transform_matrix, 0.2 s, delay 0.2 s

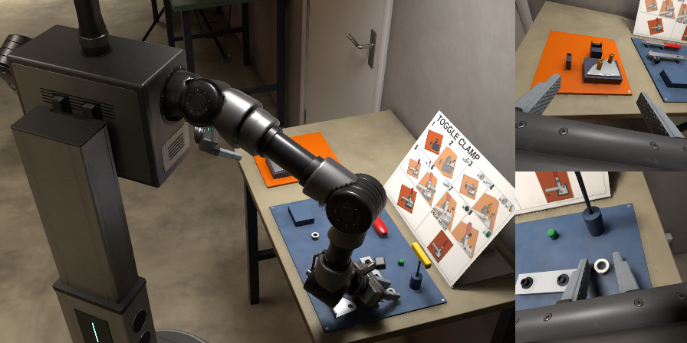R 165 -692 885, 58 -56 -59, -70 -72 0, 34. L 489 -107 965, 42 -81 -41, -89 -46 0, 110. Camera -900 -823 2086, 71 33 -62, 41 -91 -2
right matrix: 0.422 -0.698 0.579 0.165 -0.414 -0.717 -0.561 -0.692 0.806 -0.003 -0.592 0.885; gripper: 0.034
left matrix: 0.190 -0.886 0.422 0.489 -0.361 -0.463 -0.810 -0.107 0.913 0.001 -0.408 0.965; gripper: 0.110

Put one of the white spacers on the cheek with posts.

right matrix: 0.419 -0.704 0.573 0.166 -0.418 -0.710 -0.566 -0.693 0.806 -0.002 -0.592 0.883; gripper: 0.010
left matrix: 0.190 -0.886 0.422 0.489 -0.361 -0.463 -0.810 -0.107 0.913 0.001 -0.407 0.965
